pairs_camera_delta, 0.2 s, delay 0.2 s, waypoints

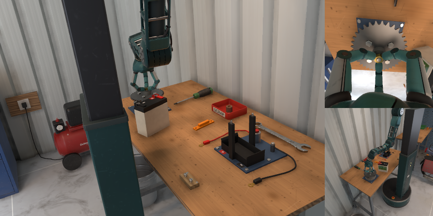R -70 -80 1355, 11 90 42, 2 42 -91, 18, tips 0 -17 137, 15 9 136, -15 9 136. Base. Camera 573, -11 -90 -41

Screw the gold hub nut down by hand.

position x=+0 y=+1 z=-1 rotation rx=+3.2 ry=+30.6 rz=+14.1 grip=-15 thumb thumb_x=+0 thumb_y=+4 thumb_z=-3 index index_x=-6 index_y=-3 index_z=-4 middle middle_x=+6 middle_y=-3 middle_z=-4 | base forward=+0 left=+0 turn_left=-0.1
